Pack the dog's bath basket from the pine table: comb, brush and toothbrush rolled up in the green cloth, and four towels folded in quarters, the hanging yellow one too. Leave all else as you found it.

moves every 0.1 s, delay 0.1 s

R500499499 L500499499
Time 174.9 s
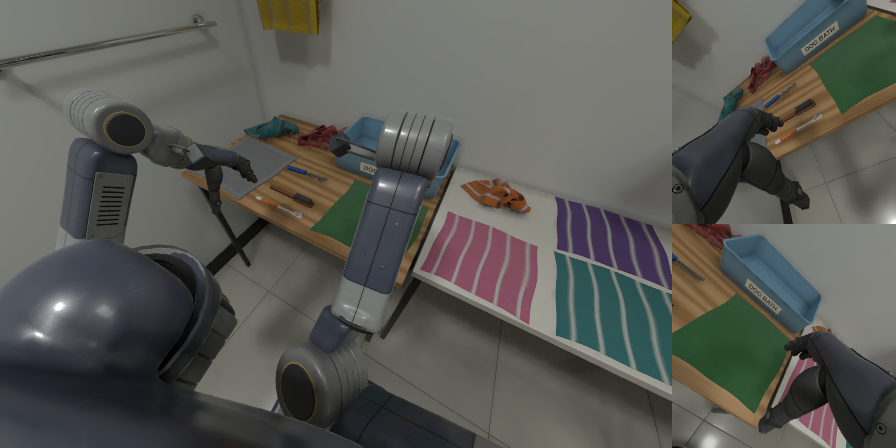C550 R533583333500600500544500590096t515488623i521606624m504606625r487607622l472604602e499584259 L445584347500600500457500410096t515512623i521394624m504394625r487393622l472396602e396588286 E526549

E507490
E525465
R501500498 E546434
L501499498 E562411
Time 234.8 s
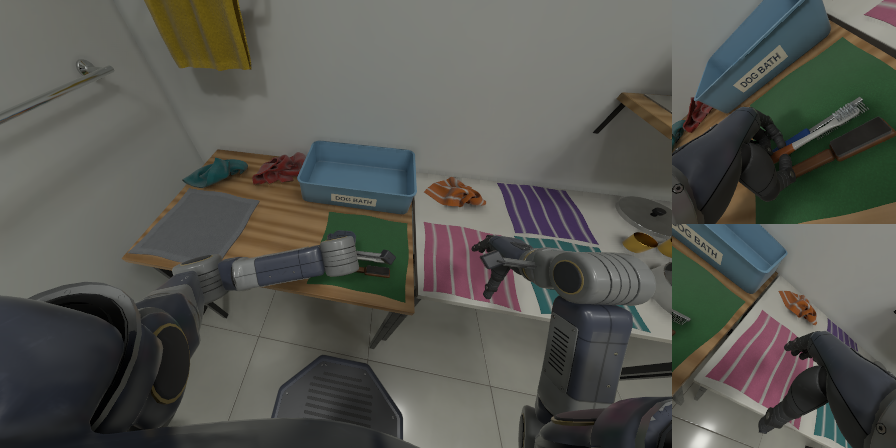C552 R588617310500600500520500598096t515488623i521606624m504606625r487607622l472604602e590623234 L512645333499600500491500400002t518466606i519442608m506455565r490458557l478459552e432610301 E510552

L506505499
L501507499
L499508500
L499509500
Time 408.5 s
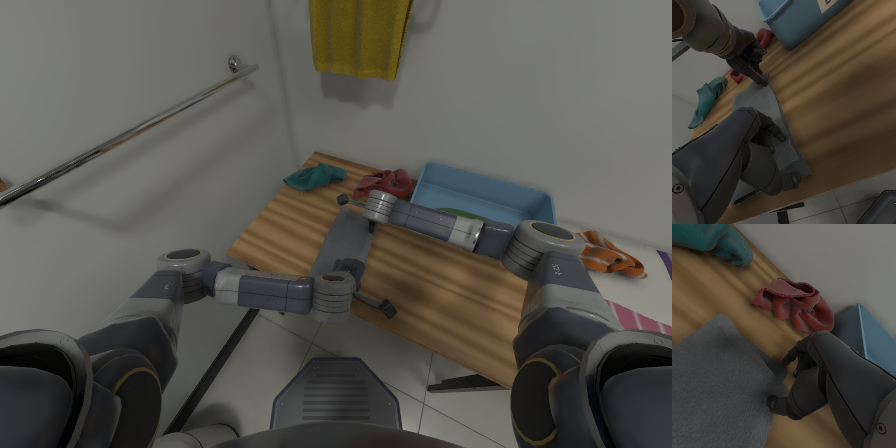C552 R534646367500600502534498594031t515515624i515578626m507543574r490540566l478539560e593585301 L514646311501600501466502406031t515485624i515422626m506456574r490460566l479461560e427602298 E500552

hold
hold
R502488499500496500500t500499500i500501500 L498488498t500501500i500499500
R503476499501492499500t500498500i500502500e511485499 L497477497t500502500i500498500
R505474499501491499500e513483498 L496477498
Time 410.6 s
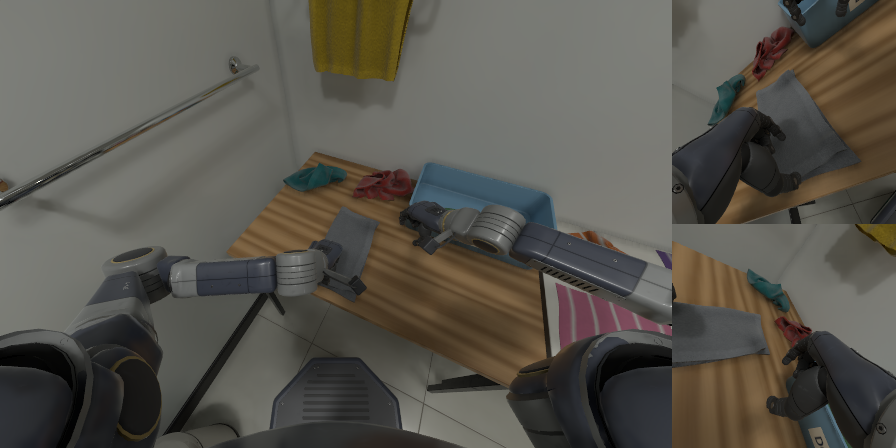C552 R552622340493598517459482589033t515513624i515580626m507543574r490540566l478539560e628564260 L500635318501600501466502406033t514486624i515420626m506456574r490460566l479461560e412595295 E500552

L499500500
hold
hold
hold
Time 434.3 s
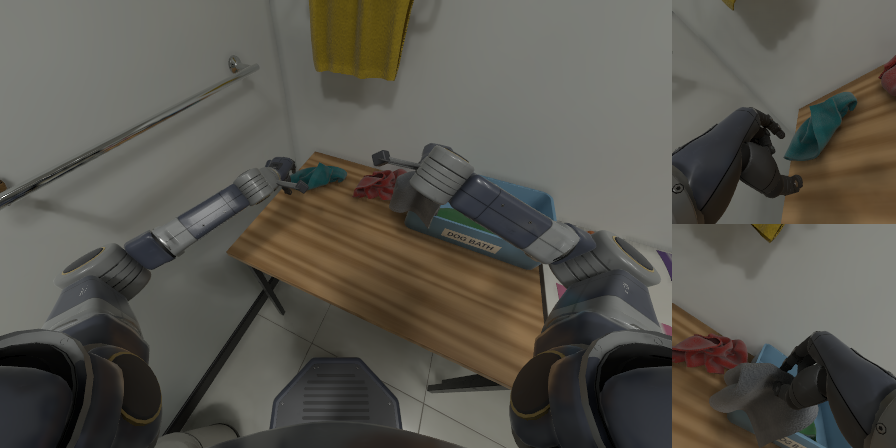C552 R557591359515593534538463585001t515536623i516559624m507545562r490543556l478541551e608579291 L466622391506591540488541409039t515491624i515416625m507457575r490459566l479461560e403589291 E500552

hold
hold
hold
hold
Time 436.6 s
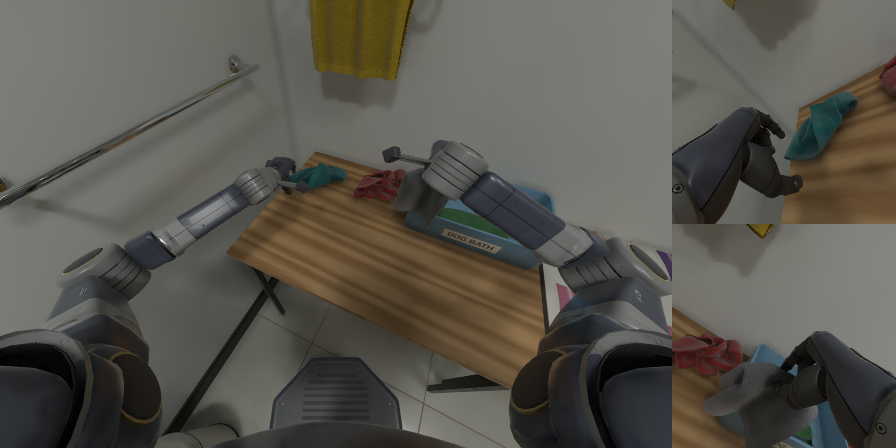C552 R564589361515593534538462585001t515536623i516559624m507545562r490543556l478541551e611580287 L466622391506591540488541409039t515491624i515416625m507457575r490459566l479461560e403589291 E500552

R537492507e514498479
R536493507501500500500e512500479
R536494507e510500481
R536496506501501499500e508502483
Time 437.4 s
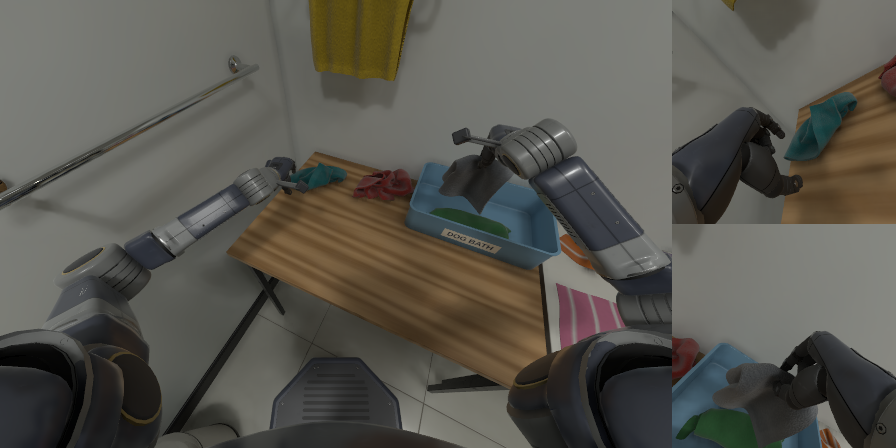C552 R596584368517592535539461584001t515536623i516559624m507545562r490543556l478541551e621579270 L466622391506591540487541409039t515491624i515416625m507457575r490459566l479461560e402589291 E500552

R535500505e504501488
R535500505e503501490
R534501505e502500493
R534502506e502500494
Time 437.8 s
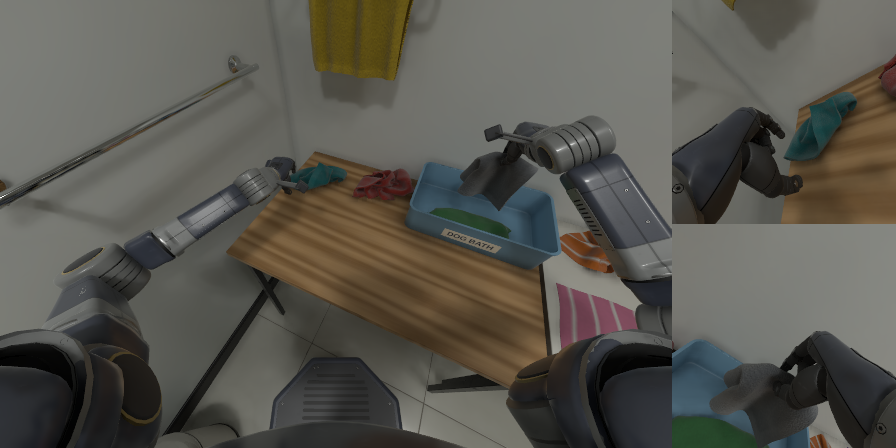C552 R612584371516592536539461583001t515536623i516559624m507545562r490543556l478541551e623579264 L466622391506591540487541409039t515491624i515416625m507457575r490459566l479461560e402589291 E500552

R534502505501500499500e502499494
R534503505e501500496
R534504505e500501498
R534504505501501500500e500500500
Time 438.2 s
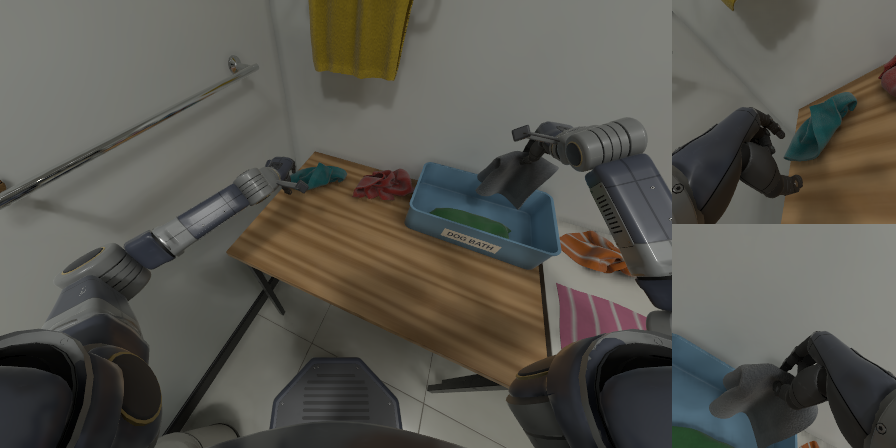C552 R627586374517592536538460583001t515536623i516559624m507545562r490543556l478541551e624579262 L466622391506591540487541409039t515491624i515416625m507457575r490459566l479461560e402589291 E500552

R533505504e501497500
R530506503501500499500
R518503502
R506500500501500500500
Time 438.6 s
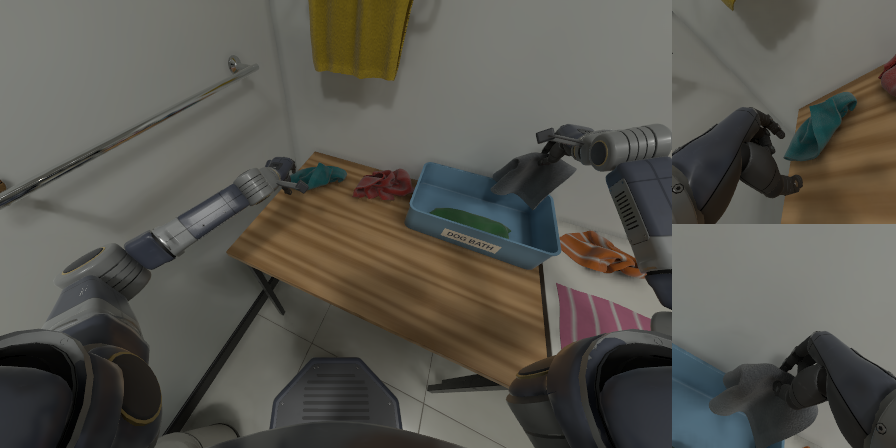C552 R642589377517592536539460583001t515536623i516559624m507545562r490543556l478541551e624578261 L466622391506591540487541409039t515491624i515416625m507457575r490459566l479461560e402589291 E500552

R499498499
hold
hold
hold
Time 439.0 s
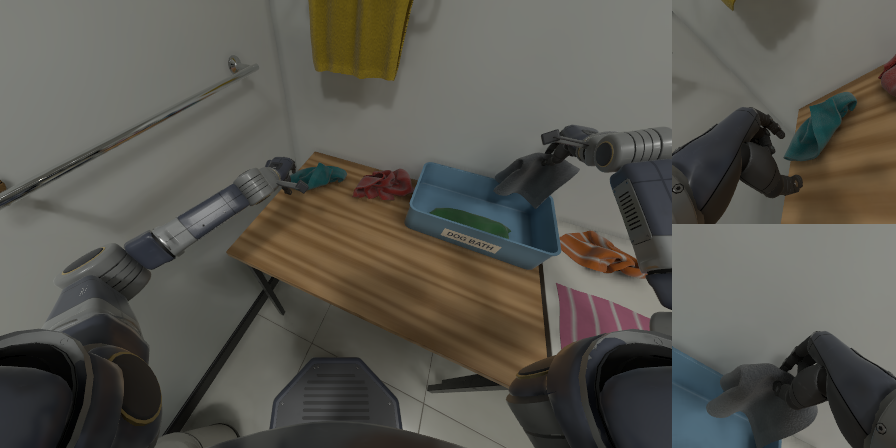C552 R644589377517591537539459583001t515536623i516559624m507545562r490543556l478541551e624578261 L466622391506591540487541409039t515491624i515416625m507457575r490459566l479461560e402589291 E500552

R498499499
hold
R498499499
hold
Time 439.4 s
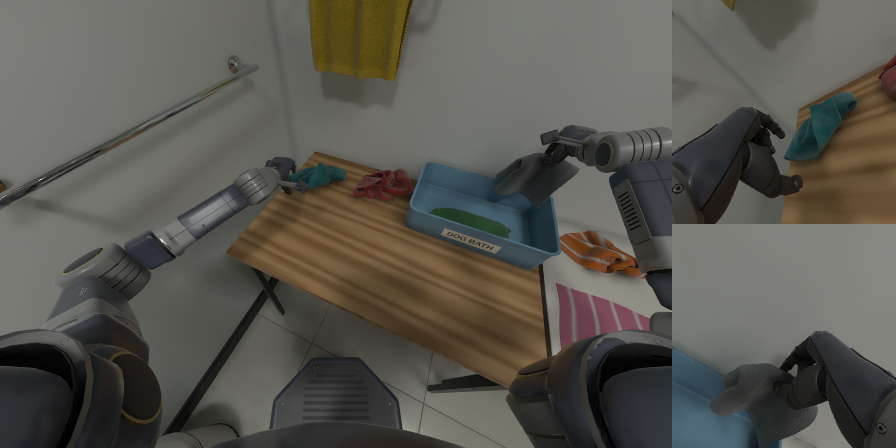C552 R643589377517591537539459583001t515536623i516559624m507545562r490543556l478541551e624578261 L466622391506591540487541409039t515491624i515416625m507457575r490459566l479461560e402589291 E500552

hold
hold
R499498499
hold
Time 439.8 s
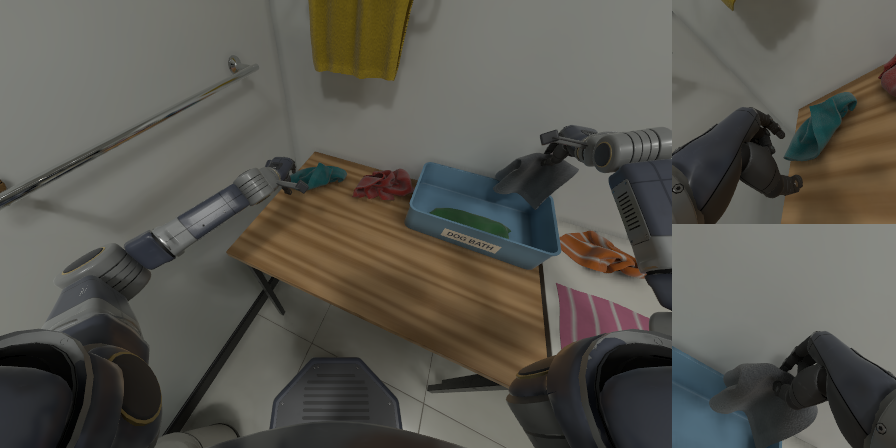C552 R643589377517591537539459583001t515536623i516559624m507545562r490543556l478541551e624578261 L466622391506591540487541409039t515491624i515416625m507457575r490459566l479461560e402589291 E500552

hold
hold
hold
R499499499
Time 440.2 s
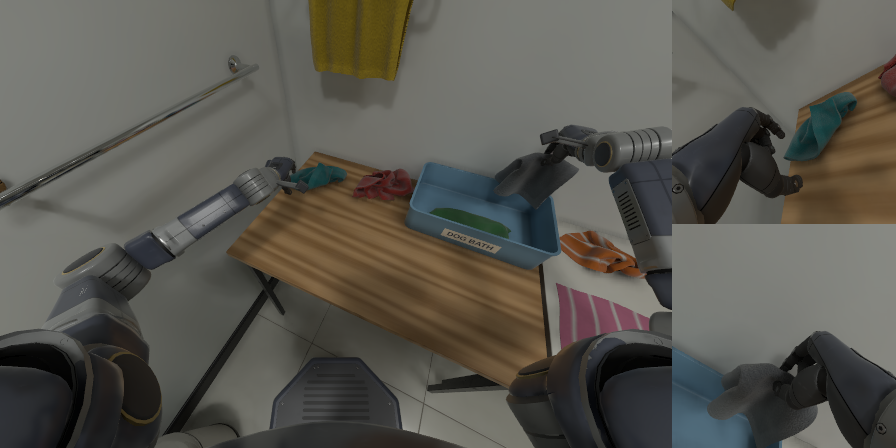C552 R643589377517591537539459583001t515536623i516559624m507545562r490543556l478541551e624578261 L466622391506591540487541409039t515491624i515416625m507457575r490459566l479461560e402589291 E500552

hold
hold
hold
hold
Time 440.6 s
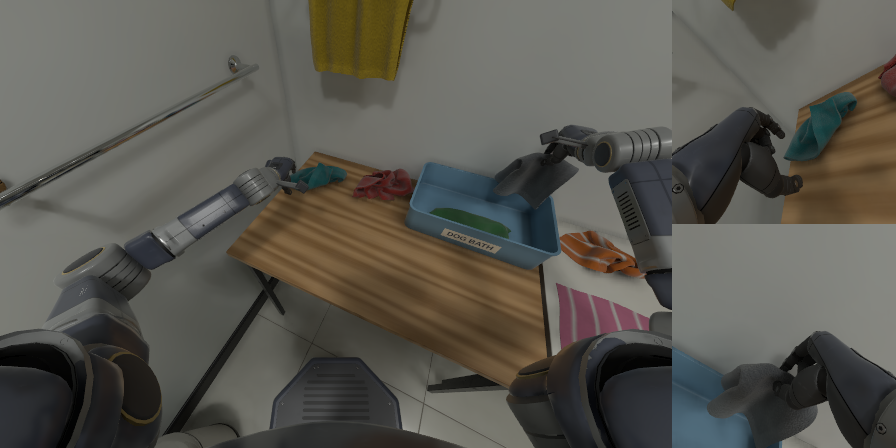C552 R643589377517591537539459583001t515536623i516559624m507545562r490543556l478541551e624578261 L466622391506591540487541409039t515491624i515416625m507457575r490459566l479461560e402589291 E500552

hold
hold
hold
hold
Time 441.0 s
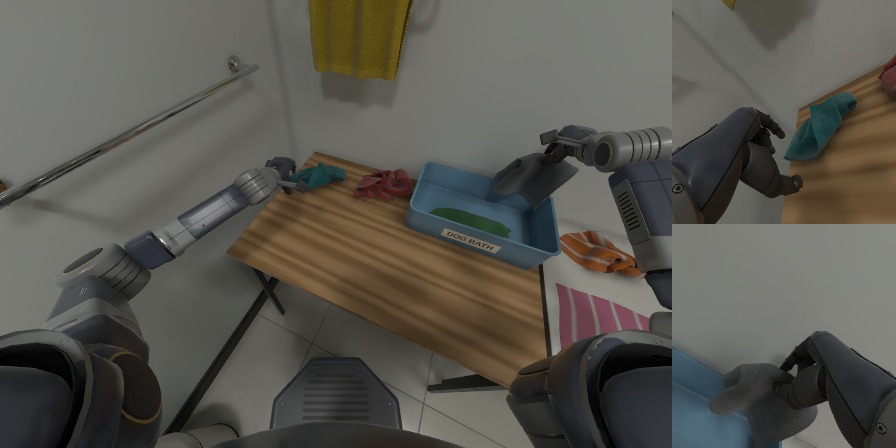C552 R643589377517591537539459583001t515536623i516559624m507545562r490543556l478541551e624578261 L466622391506591540487541409039t515491624i515416625m507457575r490459566l479461560e402589291 E500552

hold
hold
hold
hold
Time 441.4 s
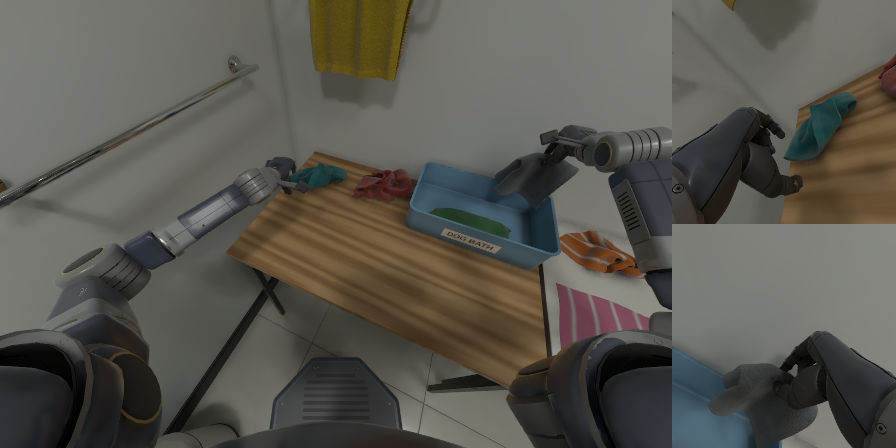C552 R643589377517591537539459583001t515536623i516559624m507545562r490543556l478541551e624578261 L466622391506591540487541409039t515491624i515416625m507457575r490459566l479461560e402589291 E500552

hold
hold
hold
hold
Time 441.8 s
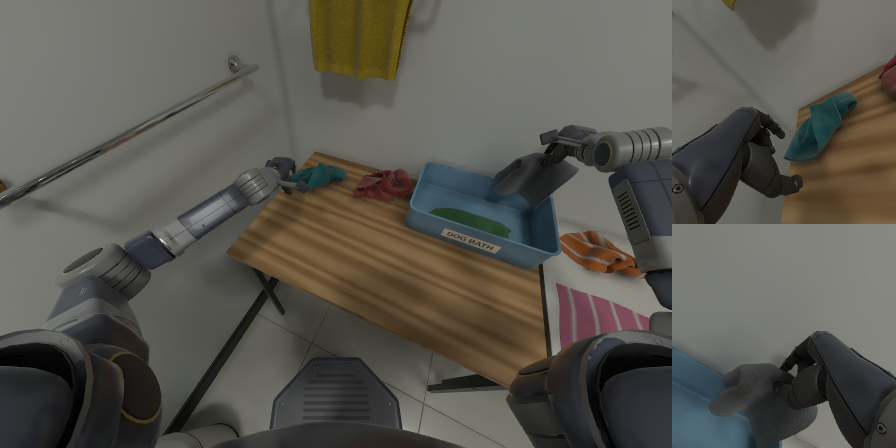C552 R643589377517591537539459583001t515536623i516559624m507545562r490543556l478541551e624578261 L466622391506591540487541409039t515491624i515416625m507457575r490459566l479461560e402589291 E500552

hold
hold
hold
hold
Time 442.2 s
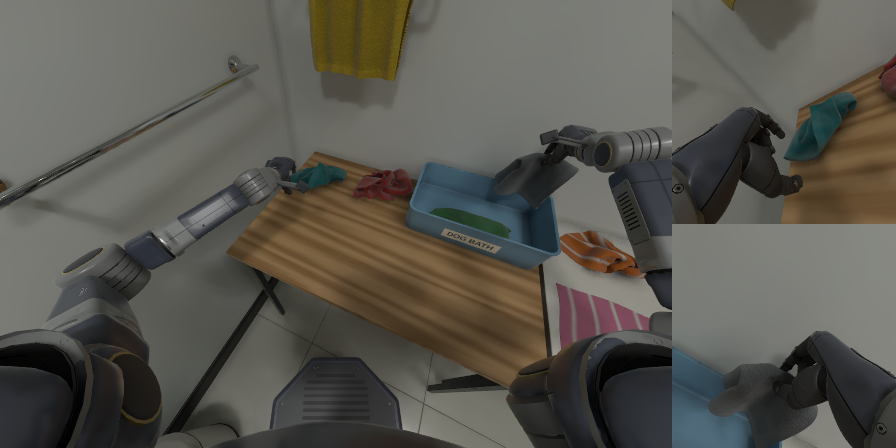C552 R643589377517591537539459583001t515536623i516559624m507545562r490543556l478541551e624578261 L466622391506591540487541409039t515491624i515416625m507457575r490459566l479461560e402589291 E500552

hold
hold
hold
R492500487499500500500
R486502476
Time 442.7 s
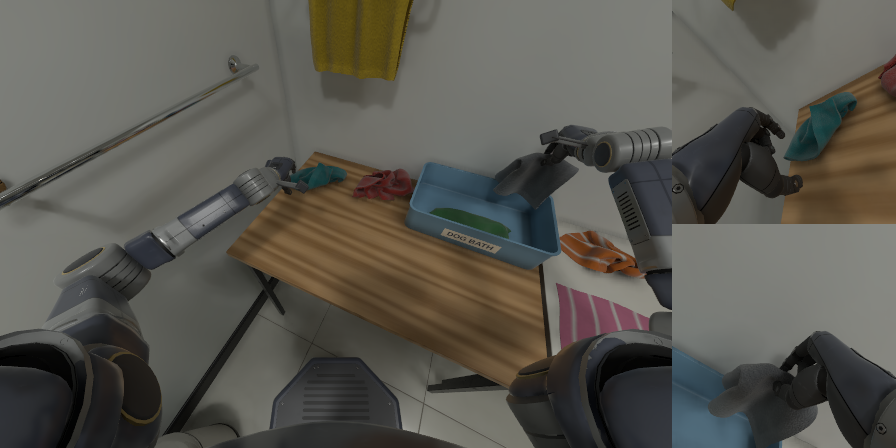C552 R643589376517591537539459583001t515536623i516559624m507545562r490543556l478541551e624578261 L466622391506591540487541409039t515491624i515416625m507457575r490459566l479461560e402589291 E500552

R484504472499500500500
R485504473499500501500e501507480
R486505475498500501500
R487506477498500501500
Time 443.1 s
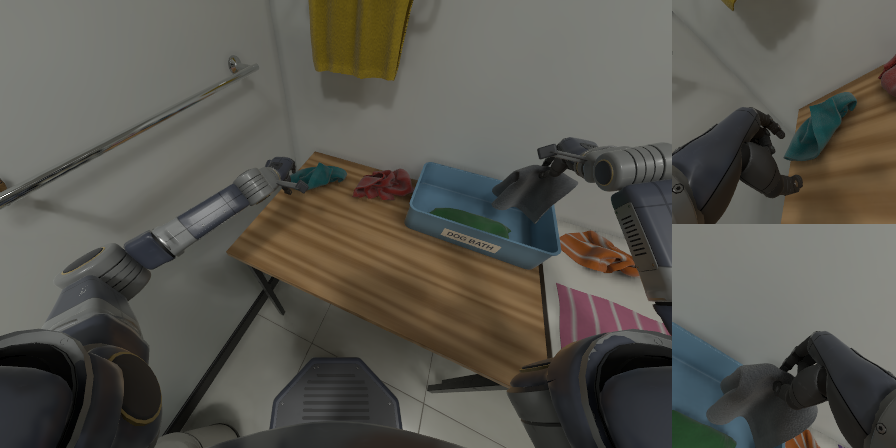C552 R636591365517592535539461583001t515536623i516559624m507545562r490543556l478541551e625582253 L466621391506591540487541409039t515491624i515416625m507457575r490459566l479461560e402589291 E500552

R487507477498500501500
R487508476497500501500
R488509477497500502500
R489510479497499502500
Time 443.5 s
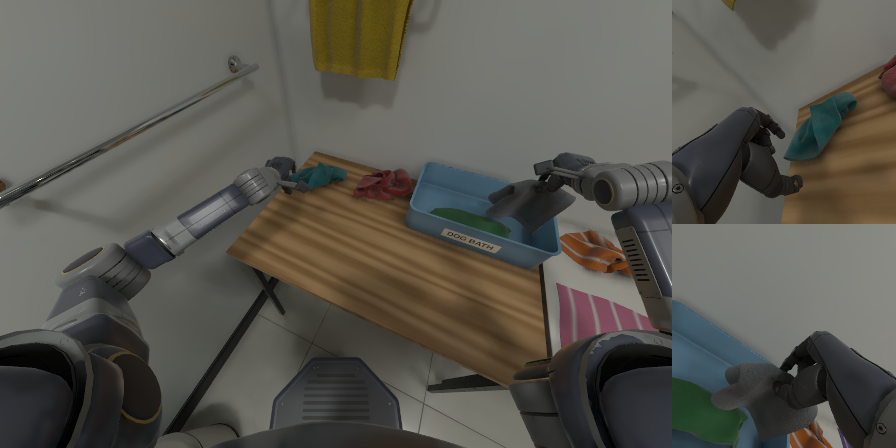C552 R631595355515593532540464585001t515536623i516559624m507545562r490543556l478541551e624586245 L466621391506591540487541409039t515491624i515416625m507457575r490459566l479461560e402589291 E500552

R492511484497499501500e498503488
R494512489497500501500
R498513497498500501500
R502514504498500501500
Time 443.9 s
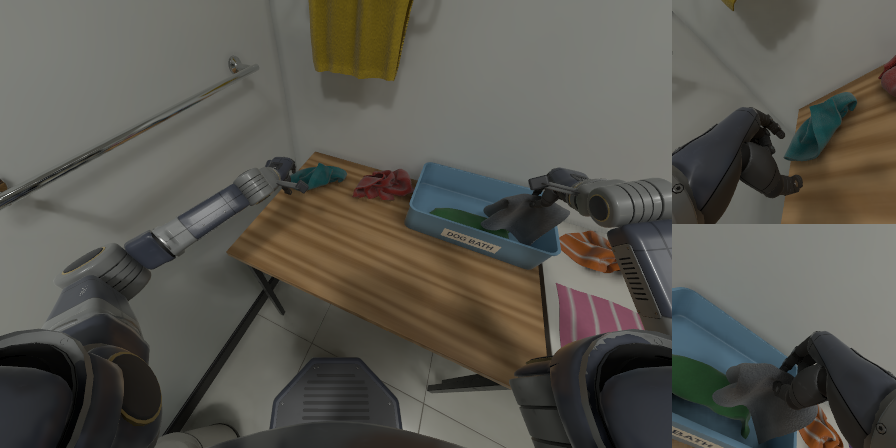C552 R628601349513595528540469586001t515536623i516559624m507545562r490543556l478541551e622589239 L466622391506591540487541409039t515491624i515416625m507457575r490459566l479461560e402589291 E500552

R504515510498500501500
R505516514
R506516516499500500500
R507515516498500501500
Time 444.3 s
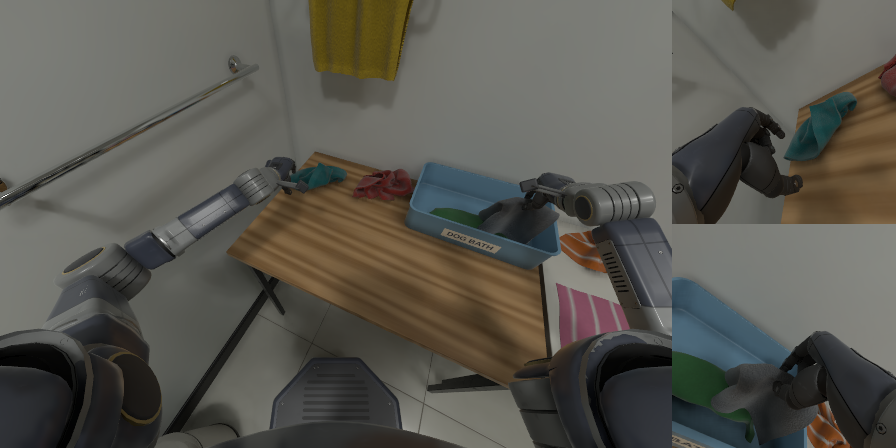C552 R630608354512596526541471587001t515535623i516559624m507545562r490543556l478541551e621591242 L466622391506591540487541409039t515491624i515416625m507457575r490459566l479461560e402589291 E500552

R506515515
R506514514499500500500e500499513
R506514514499500500500e500498513
R506514514499500501500e499498514
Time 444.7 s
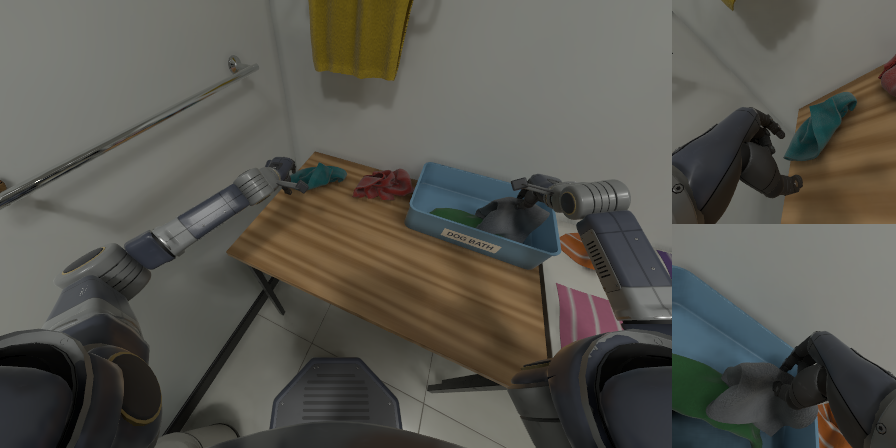C552 R633615361511597523541474588001t515535623i516559624m507545562r490543556l478541551e621591248 L466622391506591540487541409039t515491624i515416625m507457575r490459566l479461560e402589291 E500552

R506514514499500501500
R506514514499500500500
R506513514499500500500
R506513513499500500500
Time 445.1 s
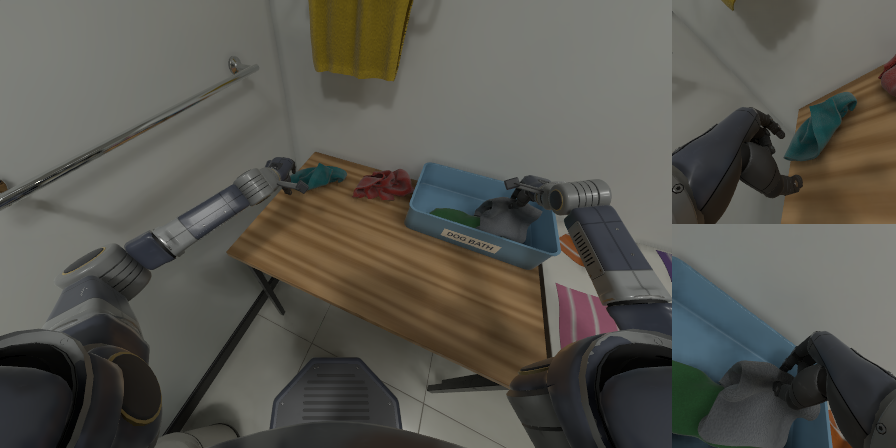C552 R636622368510597521541477588001t515535623i516559624m507545562r490543556l478541551e620591254 L466622391506591540487541409039t515491624i515416625m507457575r490459566l479461560e402589291 E500552

R506512513499500500500
R505512512499500501500
R505512512499500501500
R505512512499501500500
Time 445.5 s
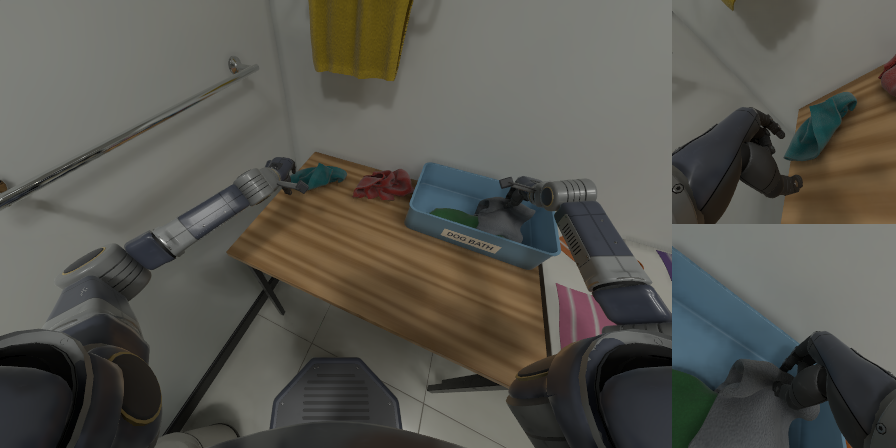C552 R639628373508598519541479589001t515535623i516559624m507545562r490543556l478541551e619591261 L466622391506591540487541409039t515491624i515416625m507457575r490459566l479461560e402589291 E500552

R505512511498500500500
R504511510
R504510509499500501500
R503510507499501501500
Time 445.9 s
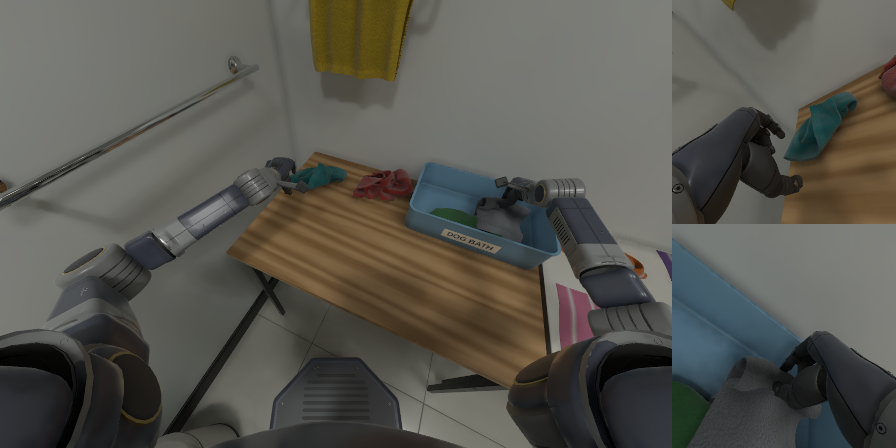C552 R641634379508598517541482589001t515535623i516559624m507545562r490543556l478541551e617590267 L466622391506591540487541409039t515491624i515416625m507457575r490459566l479461560e402589291 E500552

R503508506499500500500
R502508505499500500500
R502507505499500500500
R501507504499500500500
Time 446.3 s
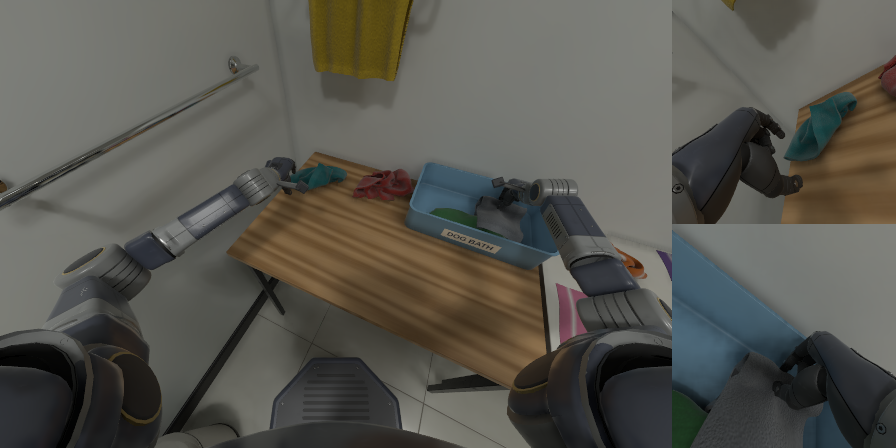C552 R642639382507599515542484589001t515535623i516558624m507545562r490543556l478541551e616590272 L466622391506591540487541409039t515491624i515416625m507457575r490459566l479461560e402589291 E500552

R501506503499500501500
R501505502499500501500
R500502501499500500500
hold
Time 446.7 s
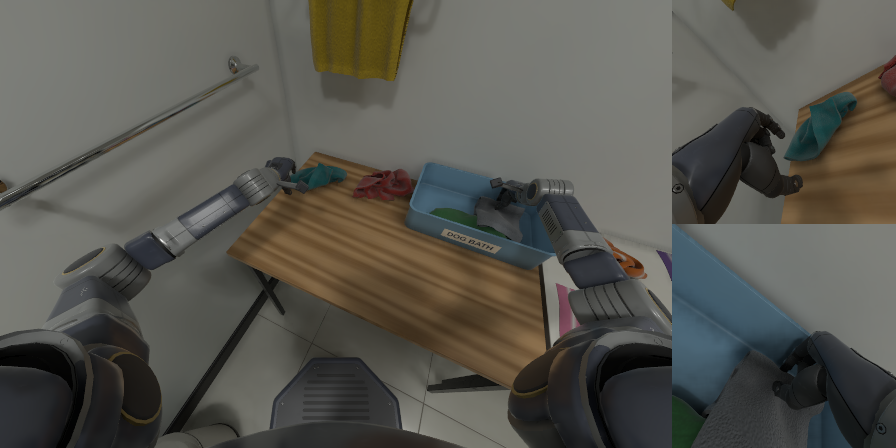C552 R643642383506599513542486590001t515535623i516558624m507545562r490543556l478541551e614589276 L466622391506591540487541409039t515491624i515416625m507457575r490459566l479461560e402589291 E500552

hold
hold
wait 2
R498487496502499499500e506496493
R496475492504499498500
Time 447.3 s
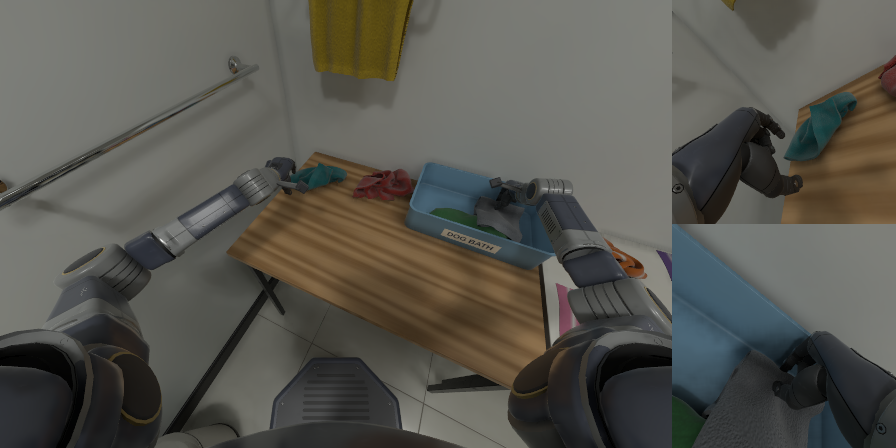C552 R643641383506599513542486590001t515535623i516558624m507545562r490543556l478541551e614589276 L466622391506591540487541409039t515491624i515416625m507457575r490459566l479461560e402589291 E500552

R495470490504499498500
R494470490504498499500
R494469491504498498500
R494468491504498498500
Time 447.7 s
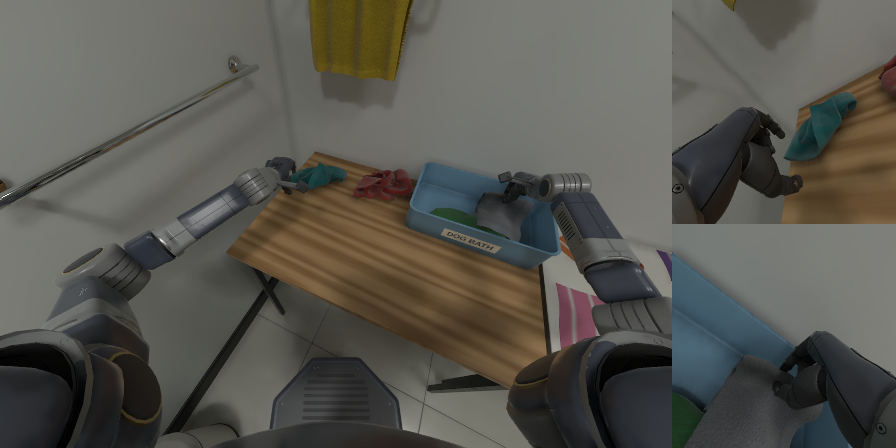C552 R641628380508598520539479590001t515535623i516558624m507545562r490543556l478541551e618588269 L466622391506591540487541409039t515491624i515416625m507457575r490459566l479461560e402589291 E500552

R491464491504497499500e508491488
R489461490503496499500e509488489
R487457490503496499500e508487491
R484455491503495499500e507487493
